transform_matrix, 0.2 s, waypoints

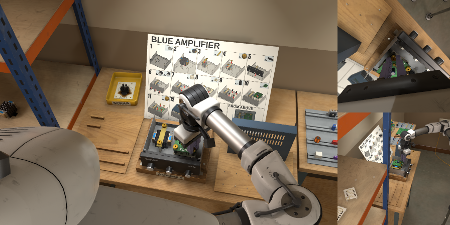R 646 -101 87, 1 1 -100, -80 61 0, 14. Base. Camera 75 -190 961, 61 17 -77, 21 -98 -4
matrix: -0.606 -0.796 0.009 0.646 -0.796 0.606 0.005 -0.101 -0.009 -0.004 -1.000 0.087; gripper: 0.014
base: 0.000 0.000 0.000

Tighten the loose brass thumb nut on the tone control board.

matrix: -0.922 -0.386 0.002 0.644 -0.386 0.922 0.000 -0.103 -0.002 0.000 -1.000 0.087; gripper: 0.007
